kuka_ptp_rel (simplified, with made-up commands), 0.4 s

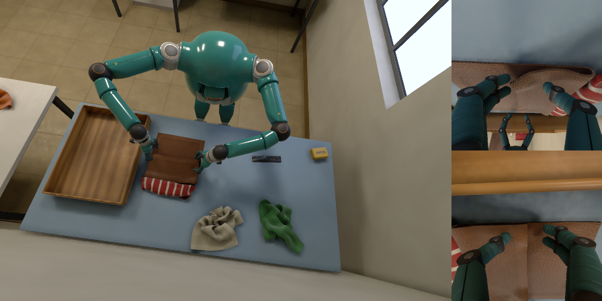R joints 100 80 -86 107 95 -70 -132, 490 -276 34, 1 6 -100, -100 -1 -1, 52, tips 0 -35 145, 12 34 146, -12 34 147. L joints 98 46 -76 93 -84 55 64, 518 -31 36, 2 -49 -87, 100 -1 2, 52, tips 0 35 145, 12 -34 146, -12 -34 146. Torso joints 413. Base. Camera 864 63 1117, -38 5 -92, -12 99 10

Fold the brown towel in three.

R: PTP_REL {A1 0.05, A2 -0.07, A3 0.12, A4 -0.36, A5 1.12, A6 -0.80, A7 -0.55}
R: GRIP(51.8)
L: PTP_REL {A1 0.47, A2 -0.40, A3 -0.07, A4 -0.33, A5 0.76, A6 1.20, A7 0.41}
L: GRIP(52.2)
